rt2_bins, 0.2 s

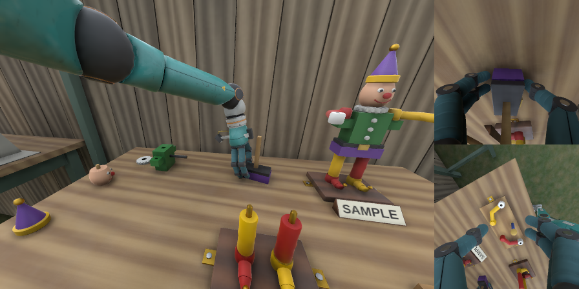R 361 -398 1003, 1 1 -100, -99 13 -1, 59, tips 0 -39 145, 12 38 146, -12 38 146. L 608 126 803, -1 -27 -96, 100 -4 0, 53, tips 0 35 146, 12 -34 147, -12 -34 146. Base. Head 25 22. Camera 192 39 1059, 84 39 -38, 42 -91 0

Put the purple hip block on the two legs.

0 128 128 128 128 128 128 134 128 128 128 128 128 128 128 128 128 128 128 128 128 128 128 167 128 126 128 128 130 128 128 130 128 128 128 128 128 128
